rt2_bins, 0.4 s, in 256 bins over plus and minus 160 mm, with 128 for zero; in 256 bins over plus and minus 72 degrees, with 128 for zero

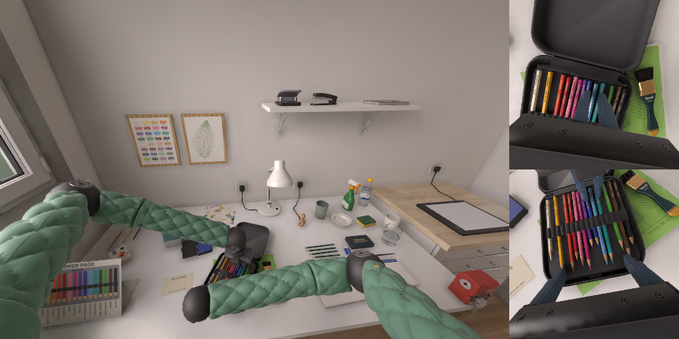R 541 197 51, 55 -9 -83, -17 -99 0, 104. L 685 149 58, 23 -4 -97, -16 -99 0, 16. Base. Camera 153 16 791, 89 13 -43, 14 -99 0

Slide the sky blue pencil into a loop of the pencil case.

0 128 128 128 128 128 128 14 133 134 153 128 128 129 195 128 128 128
